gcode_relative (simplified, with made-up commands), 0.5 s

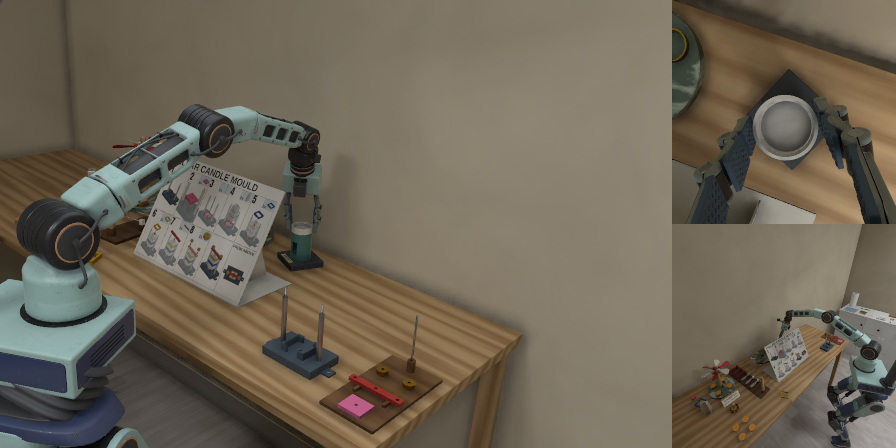R 741 -273 120, 33 3 -94, 9 -100 0, 58. Base. Camera -970 -670 798, 92 16 -36, 20 -98 7

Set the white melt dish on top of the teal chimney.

G91 G1 X0.4 Y-0.2 Z-1.8 A0.0 B0.0 C0.0 S73.1
